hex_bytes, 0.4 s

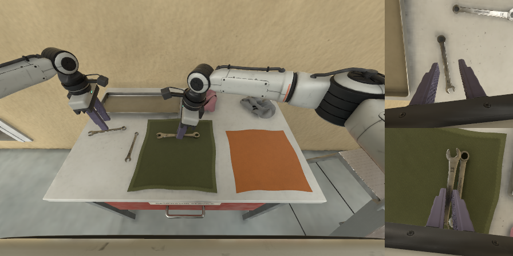R -48 473 341, -28 96 0, 1 0 100, 13. L -357 463 390, 1 100 0, 19 0 -98, 40. Base. Head 0 52. Camera 1329, 0 79 62, 100 0 0

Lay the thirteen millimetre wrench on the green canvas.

8327FD90F800800800F087007BE915800800800AFE800800800800800
